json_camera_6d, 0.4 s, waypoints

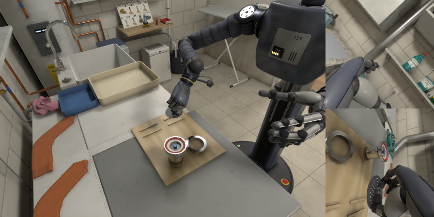R 41 14 832, -52 63 58, -8 64 -77, 6, tips 18 31 107, 19 60 108, 7 44 65, -10 41 57, -21 41 52. L 223 1 389, -98 -5 21, 20 -61 77, 96, tips 15 12 123, 21 -106 124, 4 -106 125, -13 -107 122, -28 -104 102. Base. Camera 684, -8 -77 -64
{"right": {"position": [0.041, 0.014, 0.832], "rotation": [0.852, 0.441, 0.283, -0.076, 0.638, -0.766], "gripper": 0.006, "thumb": [0.018, 0.031, 0.107], "index": [0.019, 0.060, 0.108], "middle": [0.007, 0.044, 0.065], "ring": [-0.010, 0.041, 0.057], "little": [-0.021, 0.041, 0.052]}, "left": {"position": [0.223, 0.001, 0.389], "rotation": [-0.085, -0.794, -0.602, 0.197, -0.606, 0.771], "gripper": 0.096, "thumb": [0.015, 0.012, 0.123], "index": [0.021, -0.106, 0.124], "middle": [0.004, -0.106, 0.125], "ring": [-0.013, -0.107, 0.122], "little": [-0.028, -0.104, 0.102]}, "base": [0.000, 0.000, 0.000]}

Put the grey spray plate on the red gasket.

{"right": {"position": [0.037, 0.059, 0.752], "rotation": [0.852, 0.436, 0.288, -0.068, 0.639, -0.766], "gripper": 0.000, "thumb": [0.018, 0.038, 0.103], "index": [0.020, 0.051, 0.104], "middle": [0.007, 0.045, 0.063], "ring": [-0.011, 0.042, 0.056], "little": [-0.022, 0.042, 0.050]}, "left": {"position": [0.223, 0.001, 0.389], "rotation": [-0.085, -0.794, -0.602, 0.197, -0.606, 0.771], "gripper": 0.096, "thumb": [0.015, 0.012, 0.123], "index": [0.021, -0.106, 0.124], "middle": [0.004, -0.106, 0.125], "ring": [-0.013, -0.107, 0.122], "little": [-0.028, -0.104, 0.102]}, "base": [0.000, 0.000, 0.000]}
